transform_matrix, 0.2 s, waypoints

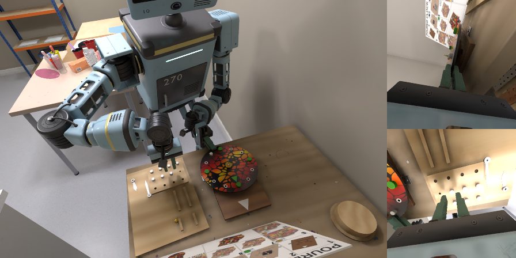R 415 -249 64, 0 0 -100, -22 -98 0, 22. L 413 -47 34, 100 -8 0, 0 -1 -100, 6. Base. Camera 873 -361 685, -65 33 -69, 51 85 -8
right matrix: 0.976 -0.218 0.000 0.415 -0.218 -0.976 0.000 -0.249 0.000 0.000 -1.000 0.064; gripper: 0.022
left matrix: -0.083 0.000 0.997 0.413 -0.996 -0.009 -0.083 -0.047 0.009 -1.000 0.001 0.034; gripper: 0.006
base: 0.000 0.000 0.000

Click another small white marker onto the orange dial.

right matrix: 0.975 -0.221 0.000 0.416 -0.221 -0.975 -0.004 -0.252 0.001 0.004 -1.000 0.048
left matrix: -0.079 -0.003 0.997 0.413 -0.997 -0.014 -0.079 -0.048 0.014 -1.000 -0.002 0.034; gripper: 0.000
